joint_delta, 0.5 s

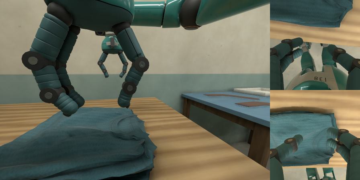R joints 116 59 -74 79 -79 97 -23, 576 -191 219, 0 -1 -100, -34 -94 1, 45, tips 0 -32 145, 12 30 147, -12 30 147. L joints 138 31 -85 113 -67 75 -2, 304 -75 189, 1 1 -100, -33 -94 -1, 46, tips 0 32 146, 12 -30 147, -12 -31 147. Torso joints 413. Base. Head -32 10. Camera 178 -52 220, 84 -52 -17, -53 -85 0

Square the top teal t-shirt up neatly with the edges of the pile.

R499503501503501499500501t500500500i500500500m500501500 L501498500498501501501501t500500500i500499500m500500500 B496488500
